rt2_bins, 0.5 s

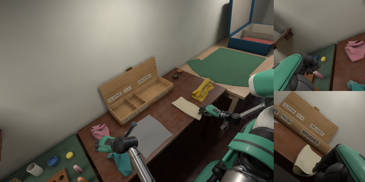R 406 -131 817, 65 7 -76, 76 8 65, 0, tips 14 40 126, 22 52 126, 4 52 126, -13 47 122, -28 49 110. L 522 538 1028, 22 12 -97, -85 -46 -25, 79, tips 15 1 125, 21 -94 126, 3 -94 125, -13 -94 122, -28 -96 107. Base. Camera 98 566 1692, 65 -40 -65, -62 -77 -15

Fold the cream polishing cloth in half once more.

0 134 128 135 127 138 128 254 128 128 128 128 128 128 128 128 128 128 128 128 128 128 128 128 128 128 128 128 128 45 128 128 128 128 128 128 128 128 128 128 128 128 128 128 128 128 128 128
